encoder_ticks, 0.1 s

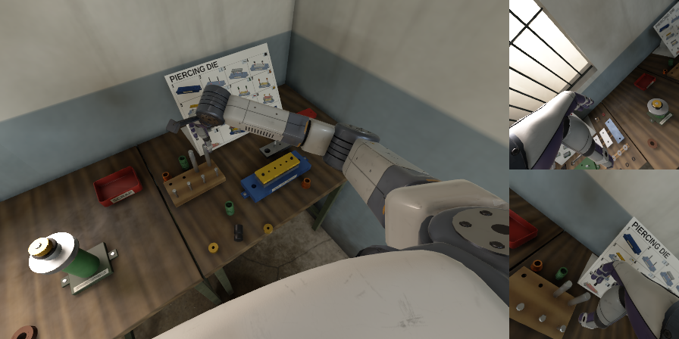R joints 56 26 -61 90 35 -73 44, 641 -83 999, 0 1 -100, 98 18 0, 68, tips 15 5 125, 24 88 126, 7 88 125, -10 40 66, -21 39 60. L joints -1 86 58 103 92 -110 11, 357 515 1380, 0 0 -100, -100 0 0, 96, tips 15 12 123, 21 -106 124, 4 -106 125, -13 -107 122, -28 -104 102. Torso joints 811. Base. Head -24 53. Camera 117 -30 1514, 55 -24 -80, -41 -91 0
2689,2347,1350,3067,2443,1222,2547,68,15,5,125,24,88,126,7,88,125,-10,40,66,-21,39,60,2039,3032,2705,3220,3092,796,2169,96,15,12,123,21,-106,124,4,-106,125,-13,-107,122,-28,-104,102,811,0,0,2048,1774,2654

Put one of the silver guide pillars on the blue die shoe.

2661,2344,1332,3042,2418,1267,2555,47,15,16,125,24,79,126,7,76,125,-10,40,65,-21,39,59,2039,3033,2705,3219,3093,796,2169,96,15,12,123,21,-106,124,4,-106,125,-13,-107,122,-28,-104,102,810,0,0,2048,1774,2654
